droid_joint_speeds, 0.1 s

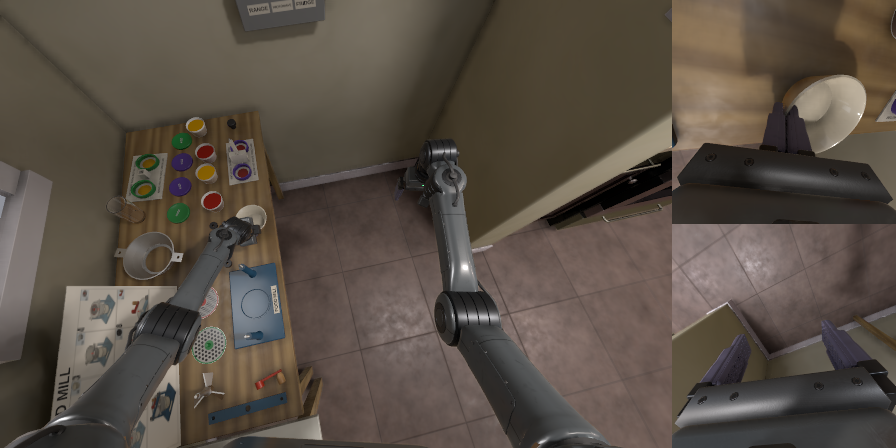R joints 32 -1 -1 63 -5 -95 7, 608 -220 270, 0 0 -100, 0 100 0, 94. L joints 23 14 -19 38 -14 -39 -48, 545 332 39, 30 8 -95, 92 25 31, 6. Torso joints 729. Base. Camera 216 2 1013, 36 2 -93, 4 -100 0

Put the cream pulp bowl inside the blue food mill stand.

[0.00, -0.01, 0.00, -0.01, 0.00, 0.01, 0.00, 0.00, -0.43, 0.25, 0.18, 1.19, -0.30, -0.69, 0.27, 1.00, 0.001, 0.000, 0.000, 0.00]
